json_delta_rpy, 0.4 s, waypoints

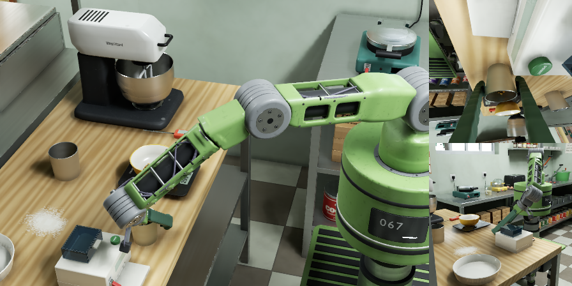R 280 -666 36, -65 -15 -74, 22 -98 0, 95. Camera 1531 -80 1276, -78 -24 -58, -28 96 -2

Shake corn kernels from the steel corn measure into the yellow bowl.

{"arm": {"position": {"x": 4.3, "y": 1.5, "z": 5.0}, "rotation": {"roll": 0.0, "pitch": -0.1, "yaw": 0.0}, "grip": 0.89}}
